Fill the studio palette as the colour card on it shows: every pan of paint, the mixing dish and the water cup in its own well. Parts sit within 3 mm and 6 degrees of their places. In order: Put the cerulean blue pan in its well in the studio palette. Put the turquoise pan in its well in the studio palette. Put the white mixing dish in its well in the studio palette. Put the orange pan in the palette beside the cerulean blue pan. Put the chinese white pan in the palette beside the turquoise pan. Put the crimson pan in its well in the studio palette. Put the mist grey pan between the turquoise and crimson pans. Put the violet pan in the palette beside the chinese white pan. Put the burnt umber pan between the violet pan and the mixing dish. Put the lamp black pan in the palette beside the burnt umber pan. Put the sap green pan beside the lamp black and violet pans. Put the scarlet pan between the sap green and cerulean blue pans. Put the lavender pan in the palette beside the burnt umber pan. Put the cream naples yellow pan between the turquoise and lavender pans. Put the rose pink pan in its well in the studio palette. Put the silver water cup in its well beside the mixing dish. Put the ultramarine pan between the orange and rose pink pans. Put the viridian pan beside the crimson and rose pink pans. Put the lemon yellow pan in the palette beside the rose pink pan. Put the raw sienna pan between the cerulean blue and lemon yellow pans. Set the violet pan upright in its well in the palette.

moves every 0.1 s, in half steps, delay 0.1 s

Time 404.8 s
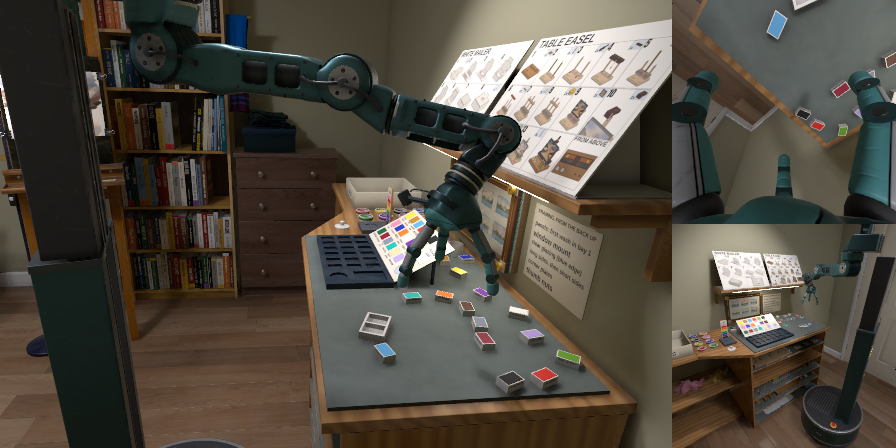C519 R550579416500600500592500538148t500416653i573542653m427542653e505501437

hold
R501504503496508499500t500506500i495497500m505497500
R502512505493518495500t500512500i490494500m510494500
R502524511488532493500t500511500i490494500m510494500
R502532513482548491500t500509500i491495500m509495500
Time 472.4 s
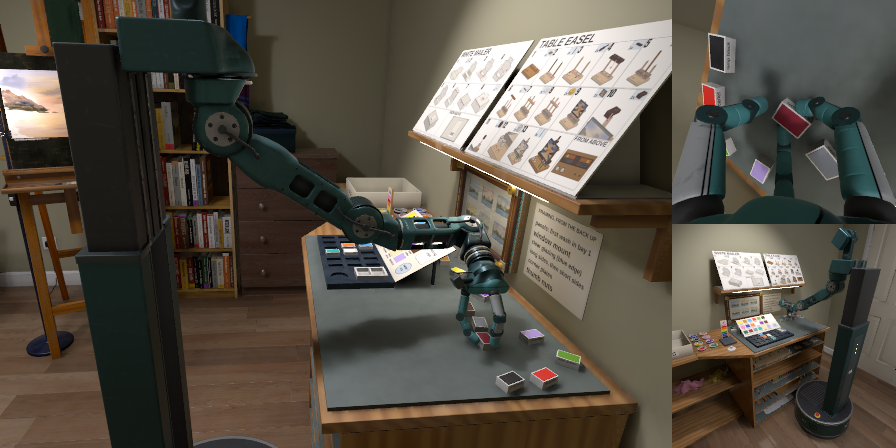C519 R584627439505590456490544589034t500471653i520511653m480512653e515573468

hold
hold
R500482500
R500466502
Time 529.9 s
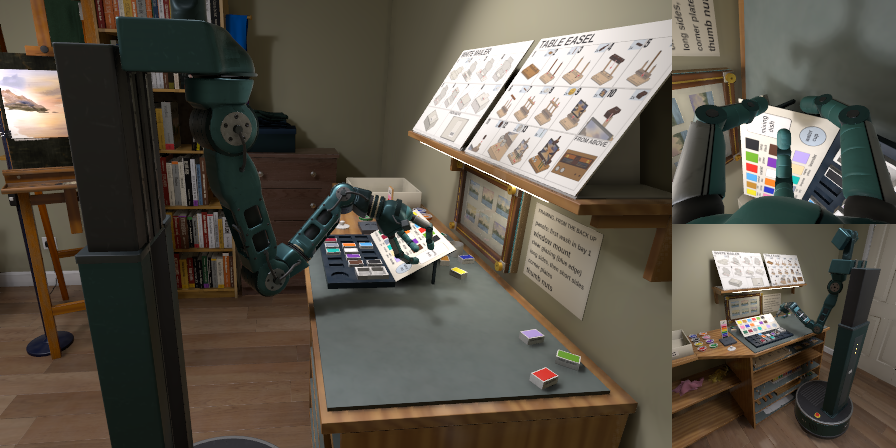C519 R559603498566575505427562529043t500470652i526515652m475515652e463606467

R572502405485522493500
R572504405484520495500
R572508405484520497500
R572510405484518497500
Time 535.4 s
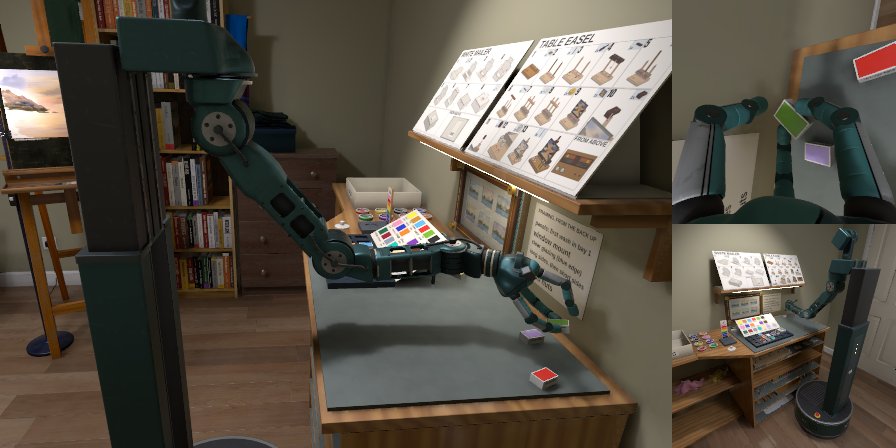C519 R614610436571557459448582523034t500470652i520512654m480511654e501590458

R426466592502484478500
R426472594507484483500
R426480596511484487500
R426484596513484491500
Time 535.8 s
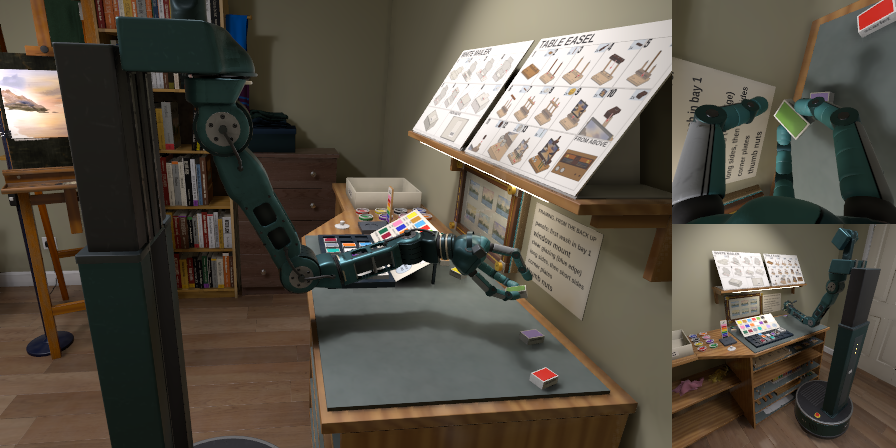C519 R599603456583546469458589519034t500470652i520512654m480511654e482601462

R426488596512482495500
R426490596514482497500
R426492596516480499500
R426496596514480501500
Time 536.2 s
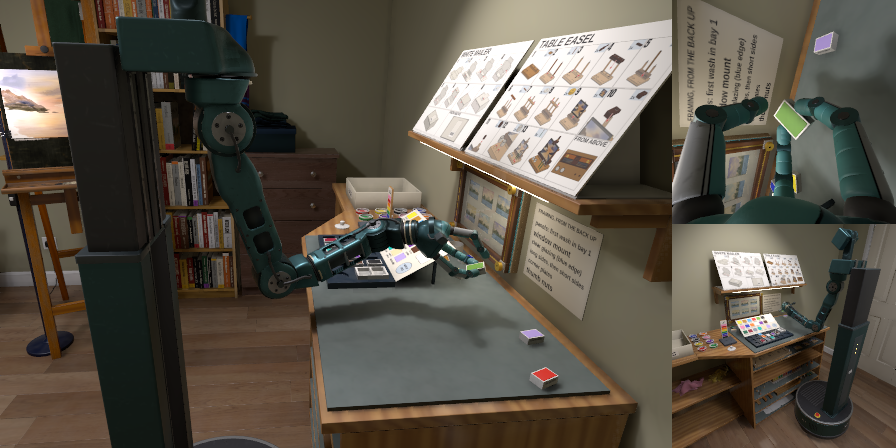C519 R583600478588545485459588523034t500470652i520512654m480511654e468606464

R426498596514480503500
R426500596511480507500
R426502594511480509500
R426506594509478511500
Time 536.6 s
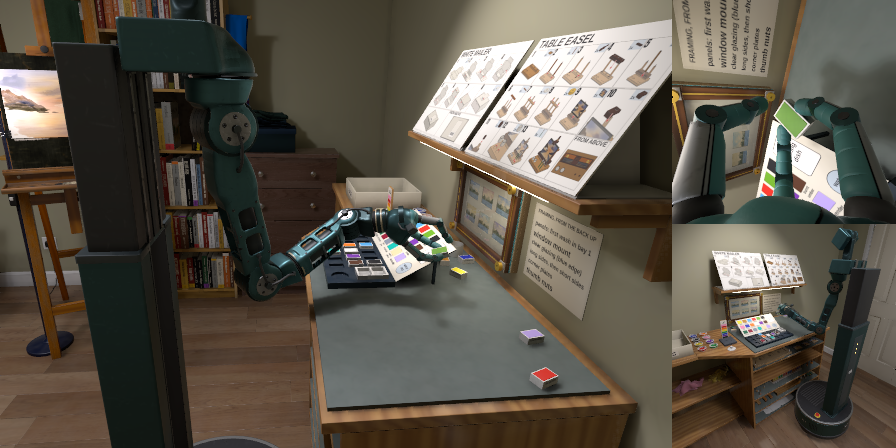C519 R567599499587548503452585524034t500470652i520512654m480511654e459607464

R426510594507478513500
R426512594503480512500
R426516594499480514500
R426522592493480515500
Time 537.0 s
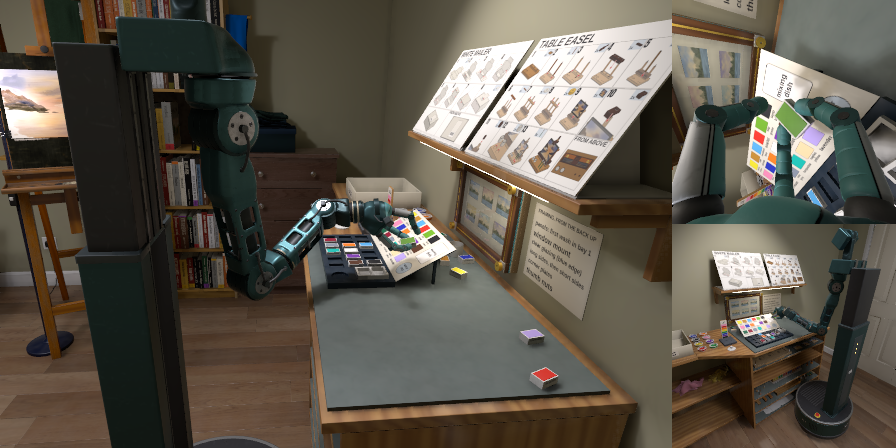C519 R550602520581555517442579519034t500470652i520512654m480511654e455608465

R429530589485482515500
R435542583473488516500
R444550572463492515500
R462546547465496511500
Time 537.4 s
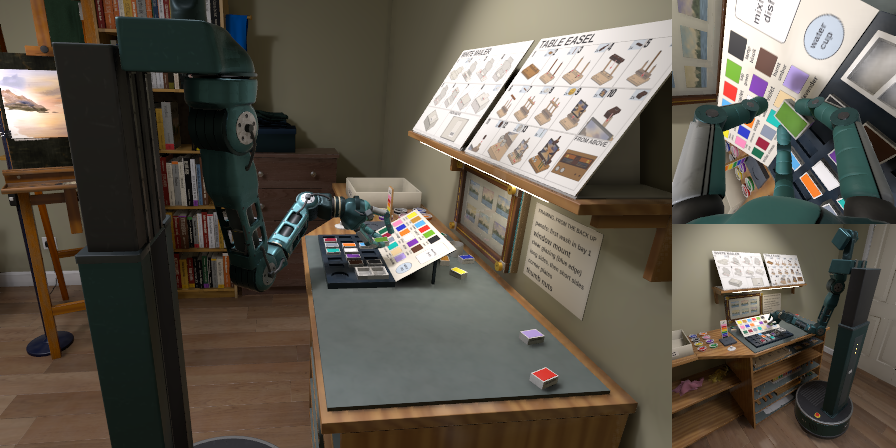C519 R535610539573567516432574501034t500470652i520512654m480511654e455607471

R480534522471500508500
R493516507
R500504500496500502500
hold
